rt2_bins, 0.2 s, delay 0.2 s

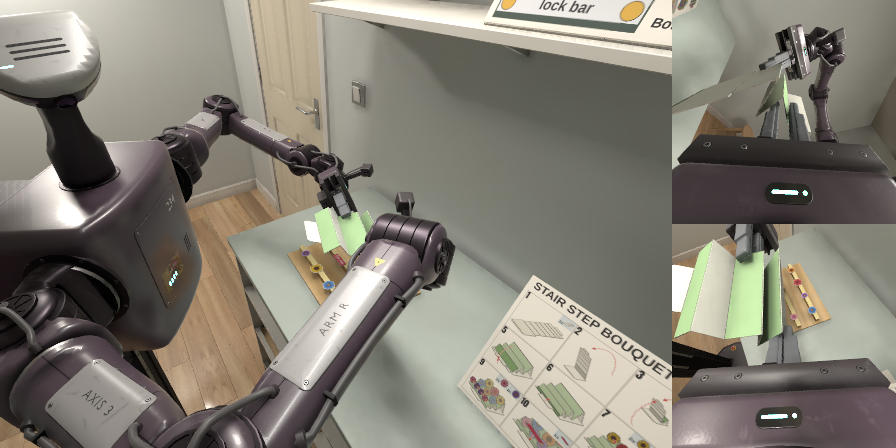R 500 29 326, -14 75 -64, 99 17 -2, 0. L 439 137 348, 17 -98 0, -36 -6 93, 12. Base. Camera 416 -489 787, 0 81 -59, 100 -3 -4

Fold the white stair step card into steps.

0 128 129 128 128 128 128 254 132 137 98 136 81 127 203 128 128 128
